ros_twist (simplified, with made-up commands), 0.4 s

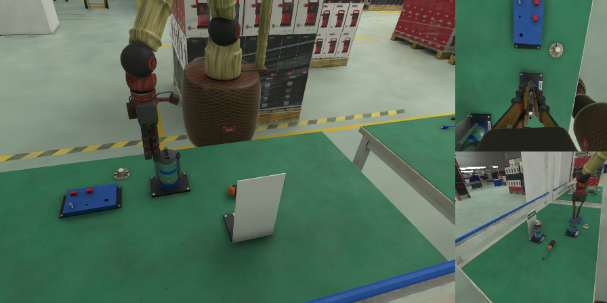R 514 -318 150, 0 0 -100, -99 -15 0, 7. Base. Camera 1233 -266 677, -77 20 -60, 22 98 4

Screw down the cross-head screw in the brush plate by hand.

twist: {linear: {x: -0.012, y: 0.005, z: 0.000}, angular: {x: 0.00, y: 0.00, z: -2.21}}
gripper: {position: 0.000}
cmd_vel: {linear: {x: 0.000, y: 0.000}, angular: {z: 0.000}}
